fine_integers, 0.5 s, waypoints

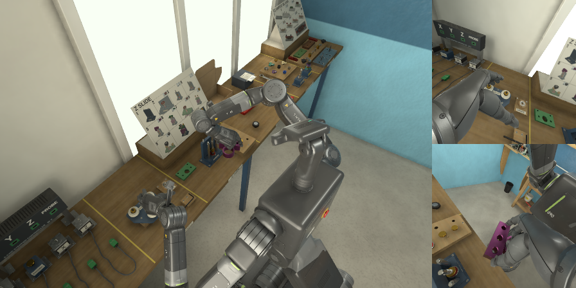R 391 -72 235, 14 -22 -97, -84 -55 1, 62, tips 15 -4 124, 15 102 125, 7 45 63, -10 43 56, -22 41 51. L 440 304 214, 49 -59 -64, -77 -64 0, 96, tips 15 12 123, 21 -106 124, 4 -106 125, -13 -107 122, -28 -104 102. Base. Camera -135 555 1145, 47 -48 -74, -73 -68 -2
39129,-7153,23537,26330,-14256,3390,6197,1531,-358,12417,1499,10217,12476,661,4461,6308,-987,4305,5620,-2167,4148,5127,44046,30371,21377,23217,-10817,10803,9600,1503,1197,12309,2111,-10566,12424,397,-10620,12530,-1256,-10690,12154,-2815,-10437,10222,0,0,0

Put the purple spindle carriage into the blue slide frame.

45925,-8680,23332,30068,-6034,3940,4683,1805,4054,12111,1685,5682,12615,663,4469,6309,-998,4331,5607,-2129,4146,5125,44051,30309,21361,23209,-10816,10805,9600,1500,1194,12310,2112,-10563,12425,397,-10616,12531,-1257,-10692,12153,-2816,-10435,10223,7,15,-1
